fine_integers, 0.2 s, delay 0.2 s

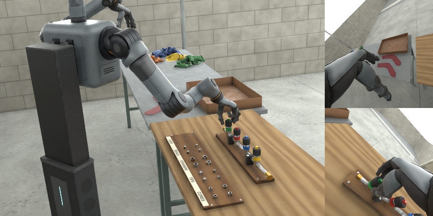R 575 -370 101, -1 -2 -100, 82 -57 0, 39, tips 17 19 124, 26 75 124, 6 74 125, -13 40 66. L 560 231 530, 0 0 -100, -100 0 0, 96, tips 17 13 122, 29 -106 123, 6 -107 125, -18 -107 121. Base. Camera -1036 -1279 841, 73 59 -34, 61 -79 -7
57479,-37026,10136,27691,14580,-299,3923,1657,1876,12392,2606,7454,12423,560,7445,12489,-1311,4025,6647,56012,23071,52989,22204,-22206,1,9600,1695,1268,12195,2906,-10599,12349,560,-10691,12459,-1799,-10702,12099,0,0,0

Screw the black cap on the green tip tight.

57425,-37068,10228,19787,24404,-157,3653,1657,2227,12392,2587,7254,12471,560,7095,12489,-1327,4055,6639,56029,23048,53011,22212,-22208,-1,9600,1695,1268,12195,2906,-10598,12349,560,-10691,12459,-1799,-10702,12099,-3,0,5
